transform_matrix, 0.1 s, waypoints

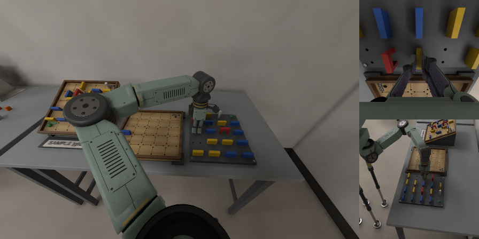R 677 -58 44, 0 0 -100, -100 1 0, 11. Base. Camera 240 5 495, 74 4 -67, 6 -100 0
matrix: -0.006 -1.000 0.000 0.677 -1.000 0.006 -0.002 -0.058 0.002 0.000 -1.000 0.044; gripper: 0.011
base: 0.000 0.000 0.000

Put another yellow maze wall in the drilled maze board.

matrix: -0.008 -1.000 -0.001 0.677 -1.000 0.008 -0.001 -0.057 0.001 0.001 -1.000 0.060; gripper: 0.000
base: 0.000 0.001 0.000
